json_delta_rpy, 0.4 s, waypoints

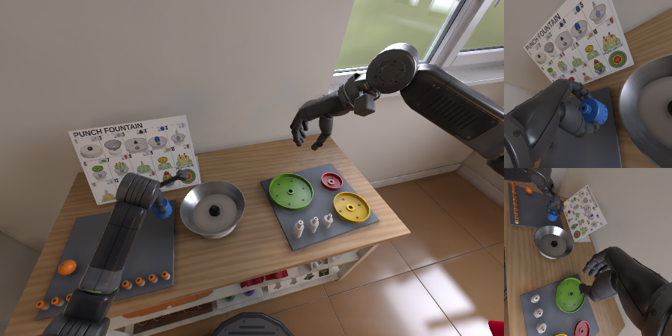R 475 -140 1132, 0 0 -100, 50 87 0, 23, tips 15 28 124, 21 65 125, 4 66 125, -12 66 121, -27 68 109. L 445 298 901, 0 0 -100, -83 -56 0, 48, tips 15 -16 124, 24 -79 125, 6 -80 125, -10 -42 56, -22 -42 51. Base. Head 0 46. Camera 74 0 1459, 69 0 -72, 0 -100 0

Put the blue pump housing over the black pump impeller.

{"right": {"position": {"x": 0.4, "y": -0.9, "z": -0.4}, "grip": 0.24, "index": {"index_x": 0.2, "index_y": -0.3, "index_z": 0.6}, "middle": {"middle_x": 0.0, "middle_y": -0.1, "middle_z": 0.0}, "ring": {"ring_x": 0.0, "ring_y": -0.1, "ring_z": 0.0}, "little": {"little_x": -0.1, "little_y": 0.0, "little_z": 0.0}}, "left": {"position": {"x": 31.9, "y": -137.6, "z": 0.5}, "rotation": {"roll": -0.3, "pitch": 0.0, "yaw": 15.0}, "grip": 0.35, "thumb": {"thumb_x": 1.7, "thumb_y": -20.0, "thumb_z": -3.2}, "index": {"index_x": -0.9, "index_y": 10.2, "index_z": -1.2}, "middle": {"middle_x": -0.5, "middle_y": 10.3, "middle_z": -2.1}, "ring": {"ring_x": -0.5, "ring_y": 0.5, "ring_z": 0.4}, "little": {"little_x": 0.4, "little_y": 0.0, "little_z": 0.0}}}
